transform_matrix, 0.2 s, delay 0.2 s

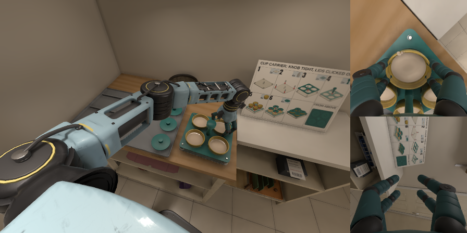R 472 -376 629, 98 8 -20, 20 2 98, 36, tips 19 -26 131, 19 26 131, -19 26 131, -19 -26 131. L 580 55 475, 0 1 -100, -56 -83 0, 71, tips 18 43 131, 19 -44 131, -19 -44 131, -19 44 131. Base. Head 32 49. Camera 120 39 1010, 56 35 -75, 52 -85 0
right matrix: -0.086 0.204 0.975 0.472 0.996 0.017 0.084 -0.376 0.000 0.979 -0.205 0.629; gripper: 0.036; thumb: 0.019 -0.026 0.131; index: 0.019 0.026 0.131; middle: -0.019 0.026 0.131; ring: -0.019 -0.026 0.131
left matrix: 0.829 -0.560 0.000 0.580 -0.560 -0.829 0.006 0.055 -0.003 -0.005 -1.000 0.475; gripper: 0.071; thumb: 0.018 0.043 0.131; index: 0.019 -0.044 0.131; middle: -0.019 -0.044 0.131; ring: -0.019 0.044 0.131
base: 0.000 0.000 0.000
head: 0.550 0.851

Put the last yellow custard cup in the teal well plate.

right matrix: -0.086 0.203 0.976 0.472 0.996 0.018 0.084 -0.376 -0.001 0.979 -0.203 0.629
left matrix: 0.829 -0.560 0.000 0.581 -0.560 -0.829 0.006 0.055 -0.003 -0.005 -1.000 0.475; gripper: 0.073; thumb: 0.019 0.045 0.131; index: 0.019 -0.046 0.131; middle: -0.019 -0.047 0.131; ring: -0.019 0.046 0.131
